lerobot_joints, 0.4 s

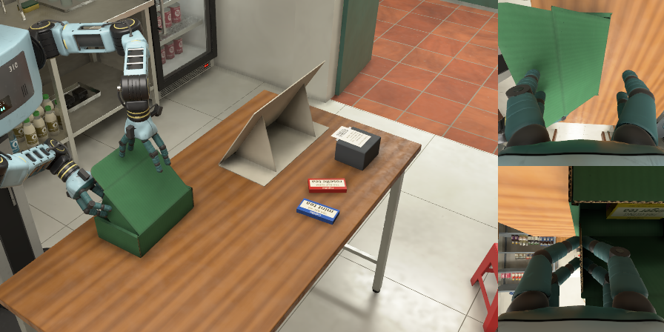R joints 86 23 -123 124 16 -95 35, 460 -80 907, 83 -11 -55, 12 99 -1, 0, tips 19 -7 129, 19 6 130, -19 6 130, -19 -6 130. L joints 98 18 -95 78 -82 89 52, 518 44 1018, -1 -1 -100, 99 -14 -1, 112, tips 19 66 131, 19 -66 131, -19 -66 131, -19 66 131. Torso joints 716. Base. Camera 1302 -1031 1984, -32 73 -61, 92 39 0
{"right_j1.pos": 86.0, "right_j2.pos": 22.9, "right_j3.pos": -122.9, "right_j4.pos": 123.8, "right_j5.pos": 16.1, "right_j6.pos": -94.7, "right_j7.pos": 34.5, "right_grip.pos": 0, "right_thumb_x.pos": 19.0, "right_thumb_y.pos": -6.5, "right_thumb_z.pos": 129.4, "right_index_x.pos": 18.6, "right_index_y.pos": 5.9, "right_index_z.pos": 130.2, "right_middle_x.pos": -18.6, "right_middle_y.pos": 6.3, "right_middle_z.pos": 130.3, "right_ring_x.pos": -18.6, "right_ring_y.pos": -6.0, "right_ring_z.pos": 130.2, "left_j1.pos": 98.1, "left_j2.pos": 17.8, "left_j3.pos": -94.8, "left_j4.pos": 77.6, "left_j5.pos": -81.6, "left_j6.pos": 89.1, "left_j7.pos": 51.5, "left_grip.pos": 100, "left_thumb_x.pos": 18.7, "left_thumb_y.pos": 66.1, "left_thumb_z.pos": 131.0, "left_index_x.pos": 18.6, "left_index_y.pos": -65.7, "left_index_z.pos": 131.4, "left_middle_x.pos": -18.6, "left_middle_y.pos": -65.6, "left_middle_z.pos": 131.3, "left_ring_x.pos": -18.6, "left_ring_y.pos": 66.5, "left_ring_z.pos": 131.2, "t1.pos": 716.0, "forward.pos": 0.0, "left.pos": 0.0, "turn_left.pos": 0.0}

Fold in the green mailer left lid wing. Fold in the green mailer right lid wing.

{"right_j1.pos": 86.4, "right_j2.pos": 21.5, "right_j3.pos": -122.0, "right_j4.pos": 130.6, "right_j5.pos": 18.0, "right_j6.pos": -102.3, "right_j7.pos": 36.4, "right_grip.pos": 10, "right_thumb_x.pos": 19.0, "right_thumb_y.pos": -18.9, "right_thumb_z.pos": 130.3, "right_index_x.pos": 18.6, "right_index_y.pos": 17.9, "right_index_z.pos": 130.6, "right_middle_x.pos": -18.6, "right_middle_y.pos": 18.6, "right_middle_z.pos": 130.7, "right_ring_x.pos": -18.6, "right_ring_y.pos": -18.8, "right_ring_z.pos": 130.6, "left_j1.pos": 98.2, "left_j2.pos": 17.9, "left_j3.pos": -94.8, "left_j4.pos": 77.8, "left_j5.pos": -81.6, "left_j6.pos": 89.2, "left_j7.pos": 51.7, "left_grip.pos": 100, "left_thumb_x.pos": 18.7, "left_thumb_y.pos": 66.4, "left_thumb_z.pos": 130.7, "left_index_x.pos": 18.6, "left_index_y.pos": -65.9, "left_index_z.pos": 131.5, "left_middle_x.pos": -18.6, "left_middle_y.pos": -65.7, "left_middle_z.pos": 131.4, "left_ring_x.pos": -18.6, "left_ring_y.pos": 66.4, "left_ring_z.pos": 131.3, "t1.pos": 715.5, "forward.pos": 0.0, "left.pos": -0.1, "turn_left.pos": 0.0}
